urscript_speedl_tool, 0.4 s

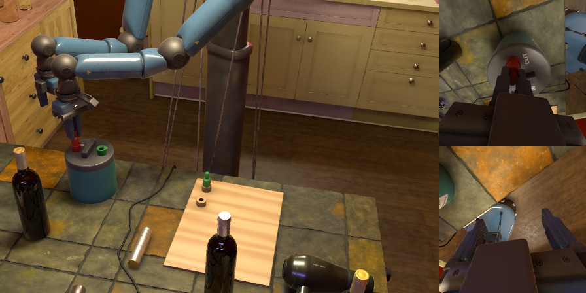R -523 887 1441, 0 100 0, -82 0 57, 94. L -404 857 1247, -1 100 -1, 60 1 80, 14. Base. Camera 1072, 3 58 82, 100 -5 0

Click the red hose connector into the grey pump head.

speedl(in_tool([0.000, 0.000, 0.000, 0.00, 0.00, 0.00]), a=5) # right
rq_move(0) # right
speedl(in_tool([0.001, -0.002, 0.004, 0.01, 0.00, 0.00]), a=5) # left
rq_move(156) # left
set_base([0.000, 0.000, 0.000])
